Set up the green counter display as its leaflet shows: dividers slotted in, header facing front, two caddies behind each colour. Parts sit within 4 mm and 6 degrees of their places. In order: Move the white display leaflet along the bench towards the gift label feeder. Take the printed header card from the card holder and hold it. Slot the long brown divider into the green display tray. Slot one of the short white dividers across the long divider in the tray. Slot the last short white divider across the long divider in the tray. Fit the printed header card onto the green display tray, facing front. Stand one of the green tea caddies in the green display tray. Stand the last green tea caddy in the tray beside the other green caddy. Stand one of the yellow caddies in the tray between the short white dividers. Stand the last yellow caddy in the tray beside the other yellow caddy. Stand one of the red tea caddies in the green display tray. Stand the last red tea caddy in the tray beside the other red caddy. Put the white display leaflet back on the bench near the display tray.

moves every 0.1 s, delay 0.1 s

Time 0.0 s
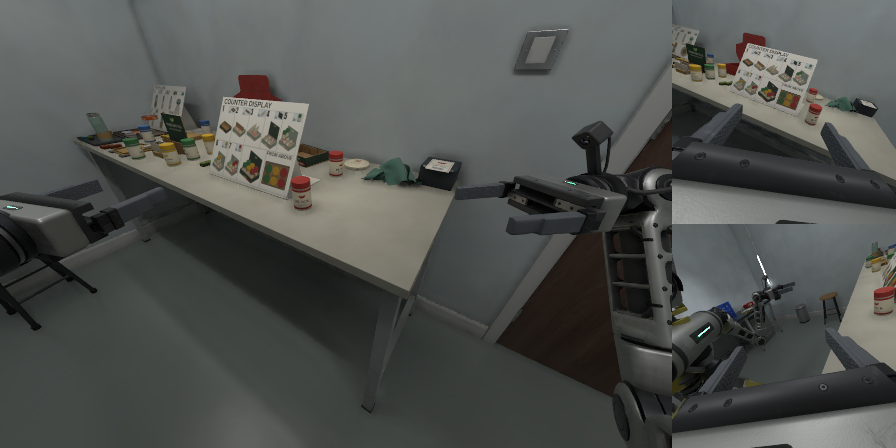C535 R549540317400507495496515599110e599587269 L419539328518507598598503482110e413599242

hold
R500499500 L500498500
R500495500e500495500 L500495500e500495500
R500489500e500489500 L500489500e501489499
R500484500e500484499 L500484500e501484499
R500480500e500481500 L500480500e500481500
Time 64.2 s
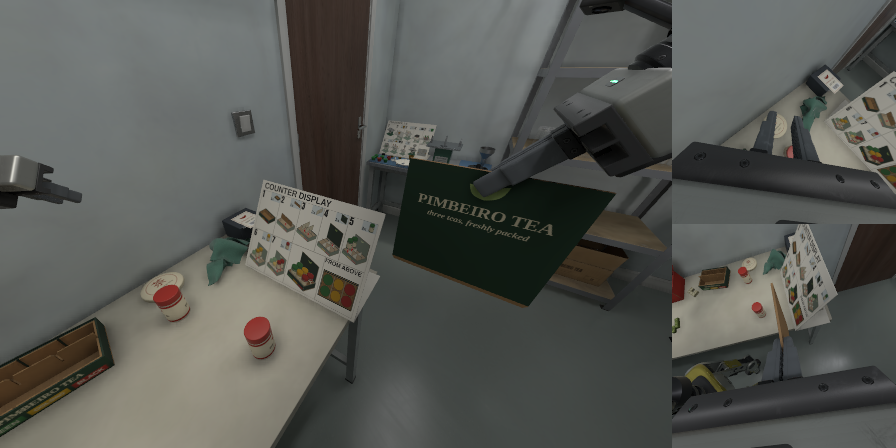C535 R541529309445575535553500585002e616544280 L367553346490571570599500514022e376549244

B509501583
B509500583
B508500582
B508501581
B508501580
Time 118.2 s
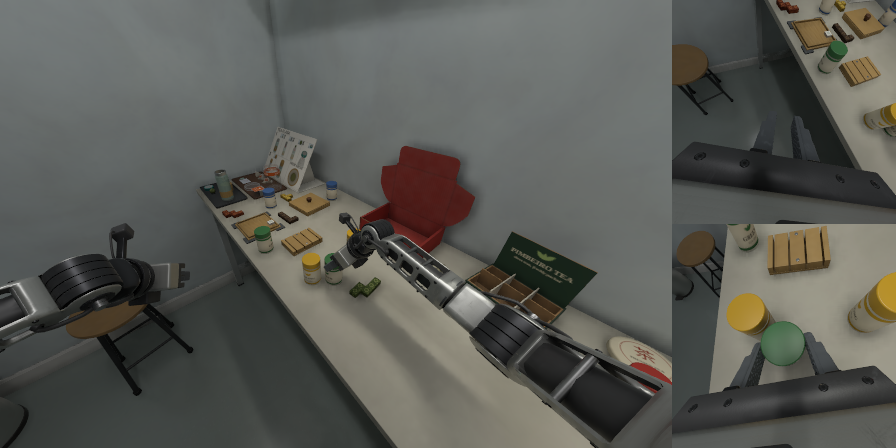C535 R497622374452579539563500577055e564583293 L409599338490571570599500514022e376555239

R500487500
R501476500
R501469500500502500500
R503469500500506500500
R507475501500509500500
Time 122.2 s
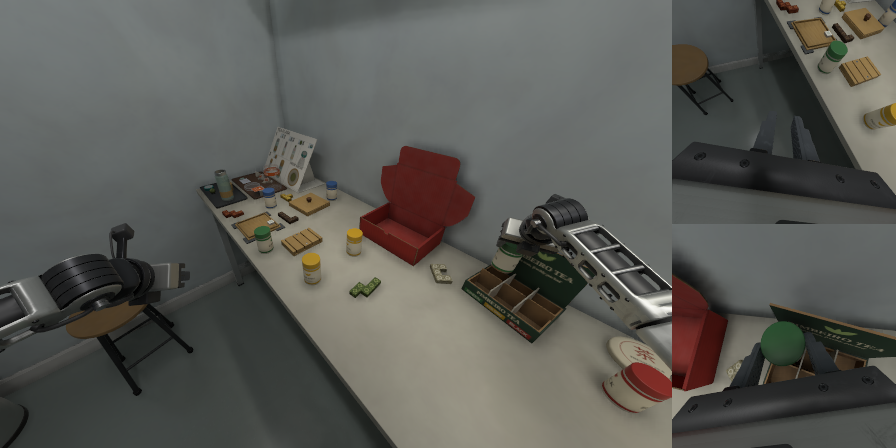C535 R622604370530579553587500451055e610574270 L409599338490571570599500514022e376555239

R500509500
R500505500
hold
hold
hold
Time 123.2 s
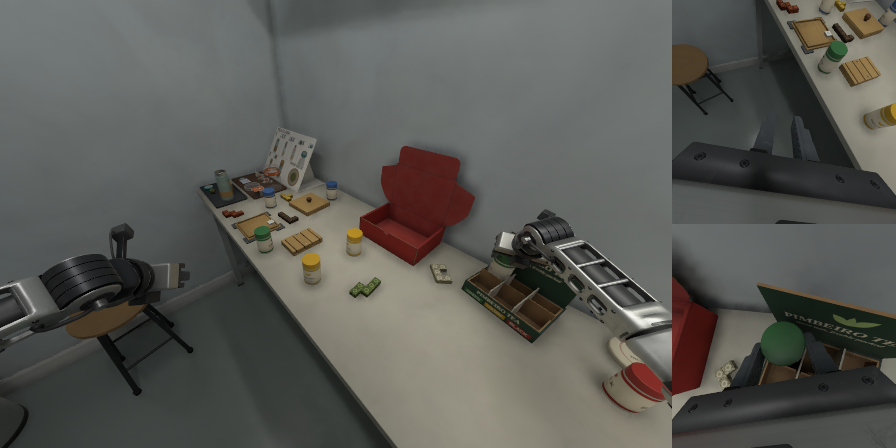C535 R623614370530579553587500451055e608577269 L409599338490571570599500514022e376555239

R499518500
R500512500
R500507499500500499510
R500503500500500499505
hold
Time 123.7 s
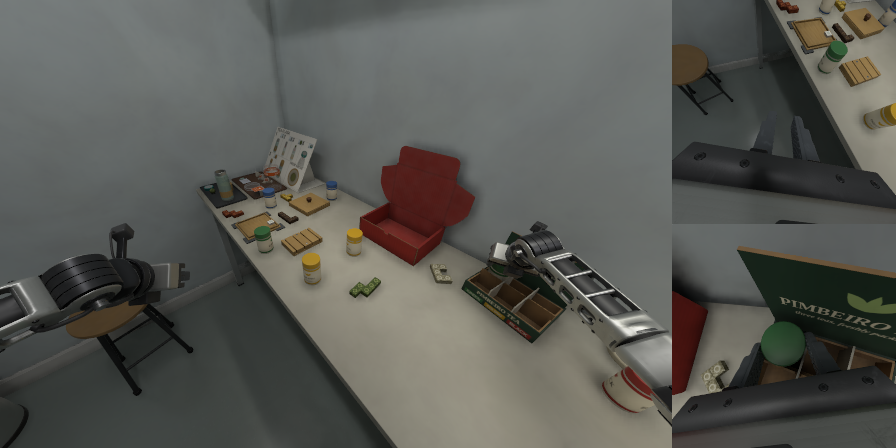C535 R622621370530579553587500451065e607580268 L409599338490571570599500514022e376555239

hold
hold
hold
R500495500
R500490499
R498483498501498500500e504498497
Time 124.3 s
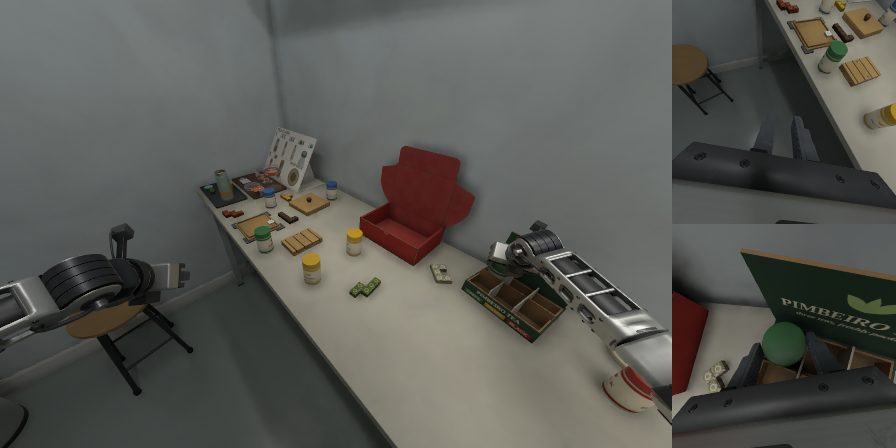C535 R622619370530579553587500451060e607579269 L409599338490571570599500514022e376555239

R495478496501495499500
R488477494501491499500
R478480494502487499518
R466484497503485499500
R457488500503484500500
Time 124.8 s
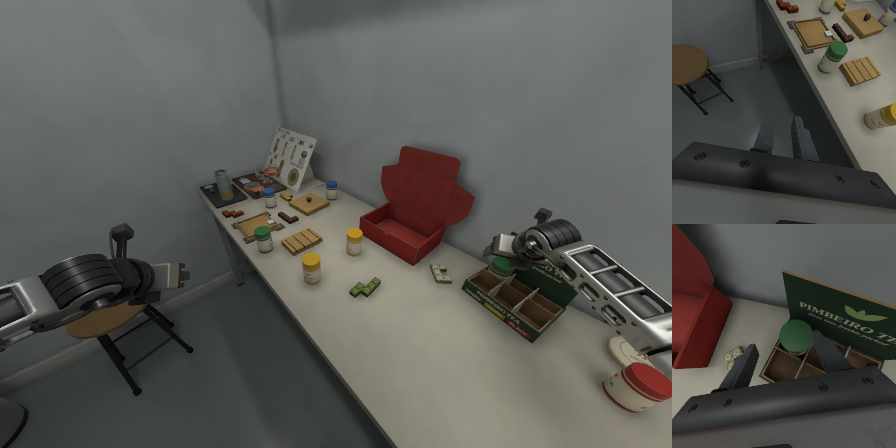C535 R615609368522577560594499466078e611577264 L409599338490571570599500514022e376555239

R451491502503484500500
R448493505503485500500
R447494507503486500500
R448494507503486500500
R450494505502486500500
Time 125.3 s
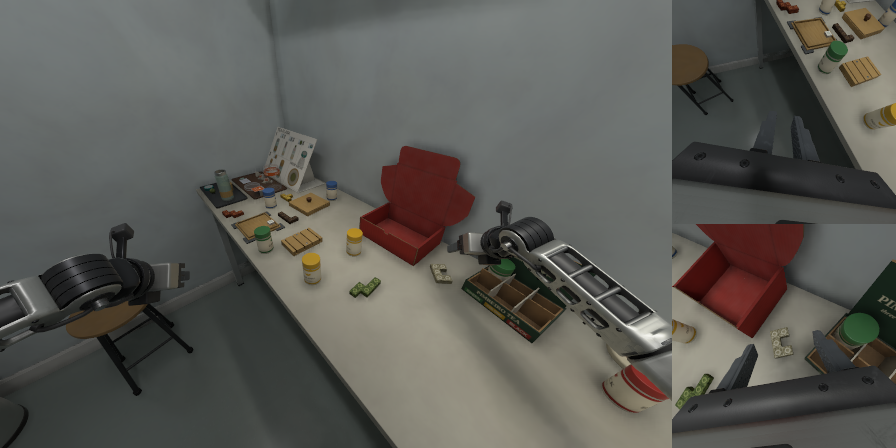C535 R584604370502573569600500497078e608579266 L409599338490571569599500514022e376555239

R455494504502488500500
R466495503502491500500
R478497501501493501500
R490498500
hold
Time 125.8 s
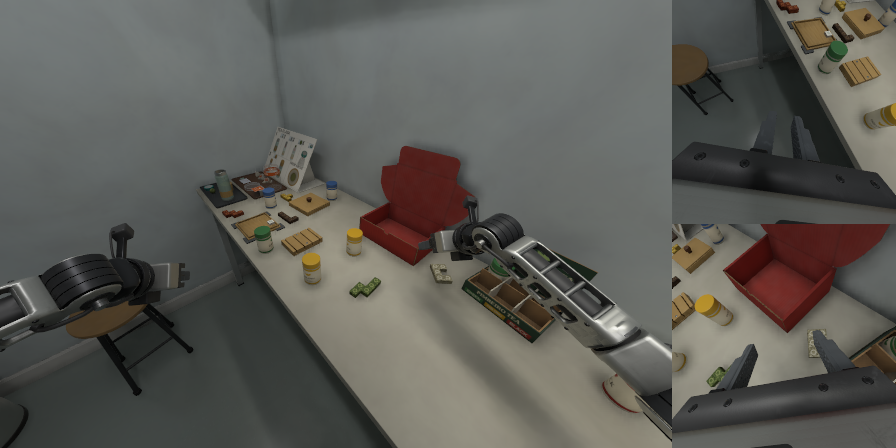C535 R568602371491571570599500512078e604581270 L409599338490571570599500514022e376555239

hold
hold
B498500507
R500500500 B494500518
B490500530
R499499500 L499499499 B487499542
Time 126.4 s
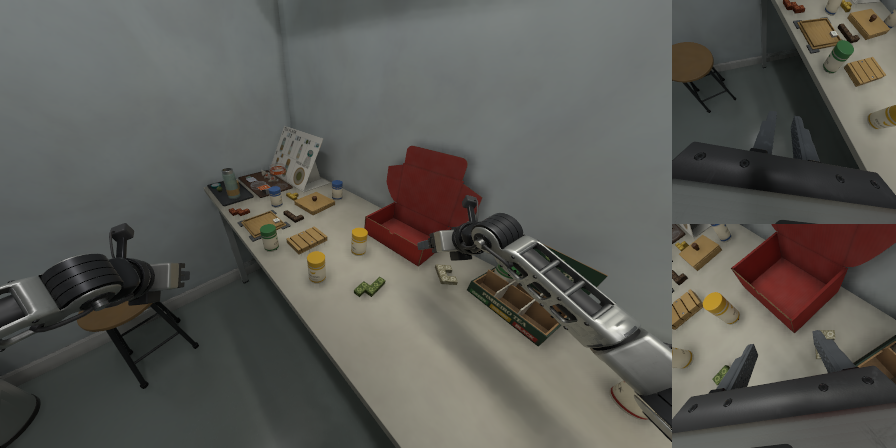C535 R568602371491571570599500512078e605581269 L409599338490571569599500514022e376555241

R499500500 L499500499 B484499552
R499500500 L499500499 B481499561
B478499567
R499499500 B477499572
B476498574
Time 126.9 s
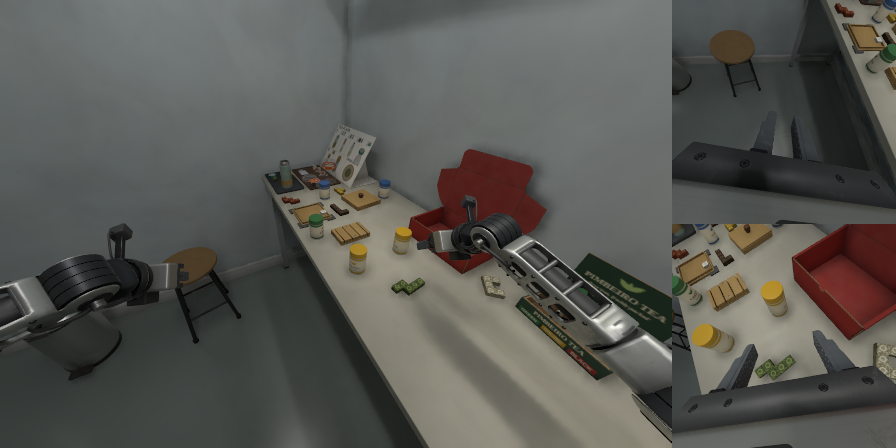C535 R568602371491571570599500512078e605581269 L409599337490571570599500514022e376555244

L500500500 B476498574
B477498573
B479499569
B481499562
B483499554
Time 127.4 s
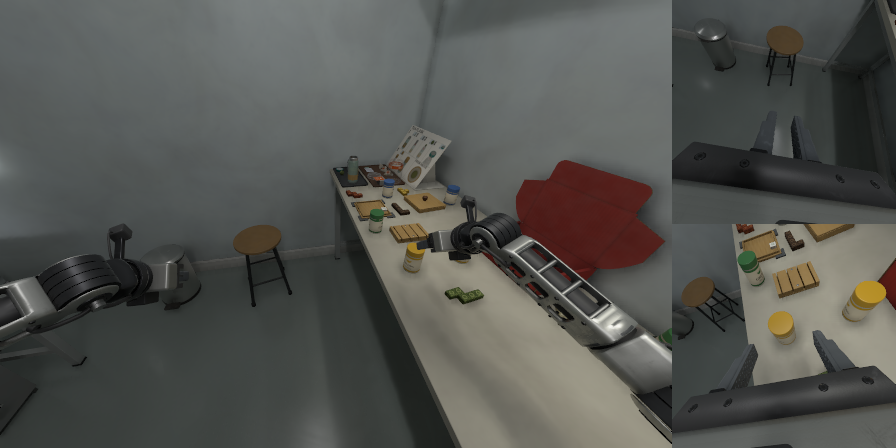C535 R568602371491571570599500512078e604581270 L409599337490571570599500514022e376555239

R501500500 B486499544
L501500501 B490500533
R501500500 B494500521
R501501500 B498500509
R502501500 L501500501 B506500501
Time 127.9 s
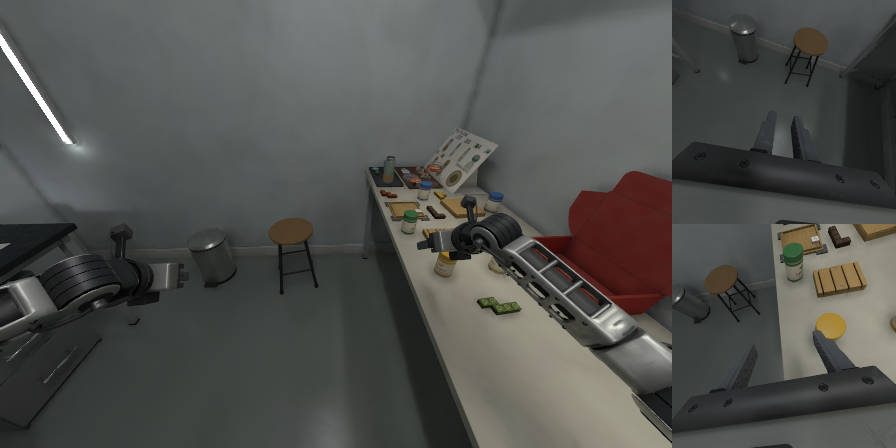C535 R568601371491571570599500512078e604581270 L409599338490571570599500514022e376555239

B518500499
B532500500
L500502502 B544500501
B553500500
B558500500
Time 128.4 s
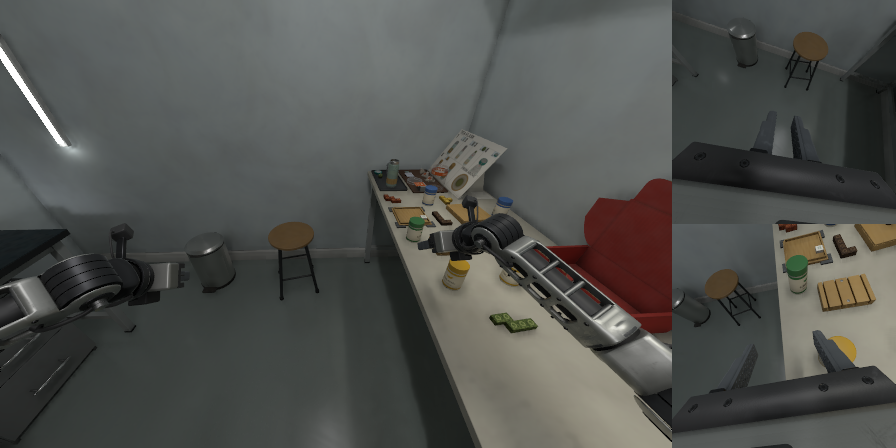C535 R568602371491571570599500512078e604581270 L409599338490571570599500514022e376555239

B560500500
B558500500
B553500500
R500499499 B545500500
B534500500
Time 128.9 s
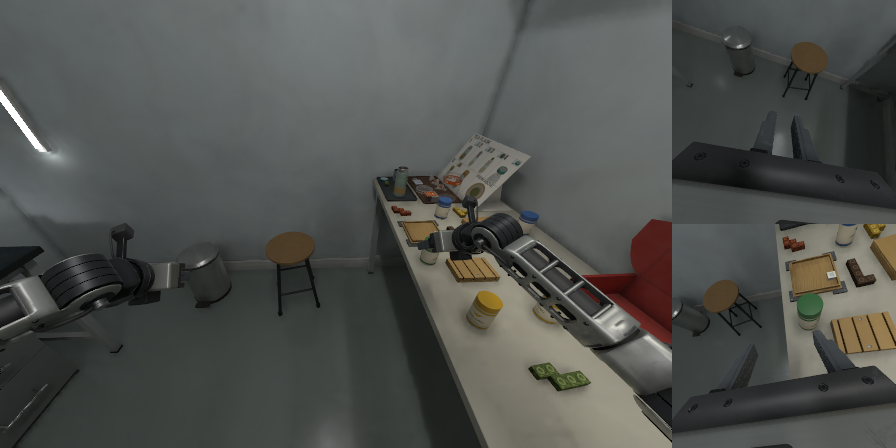C535 R568602371491571570599500512078e605581267 L409599338490571569599500514022e376555236

B520500500
B508500499
B507500490
B515500473
R501502501 L501501503 B527499456
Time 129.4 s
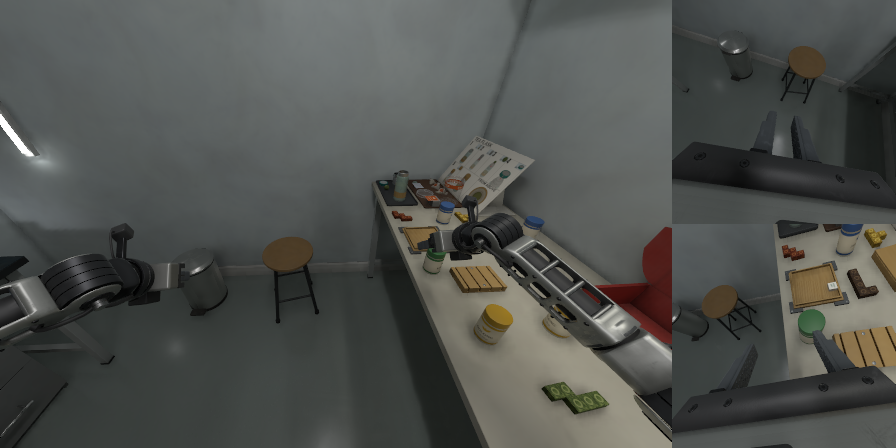C534 R568601371491571570599500512078e604581271 L409599338490571570599500514022e376556238

R502503502500500500500 B536498444
B540498438
R501500500 L501500500 B540498437
B537498442
B530498452
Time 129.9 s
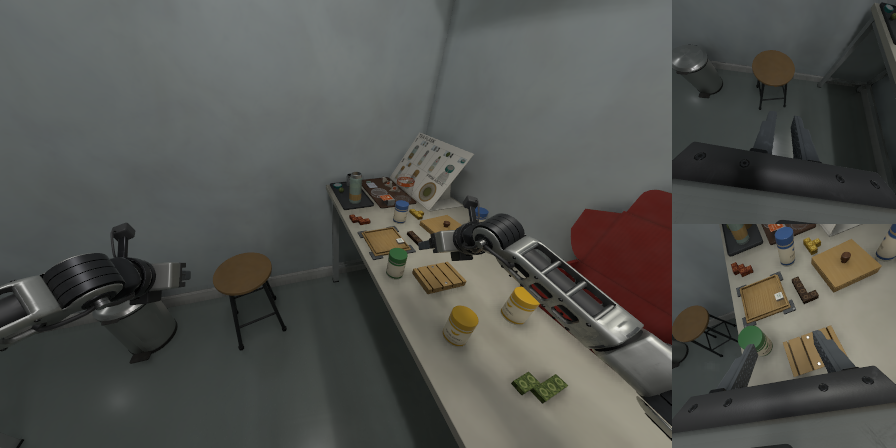C535 R569601371491571570599500512078e604581270 L410599338490571569599500514022e376556234

B521499466
R499499499 L499499498 B510500483
R497499499 L498499498
R498499499 L498499498
hold
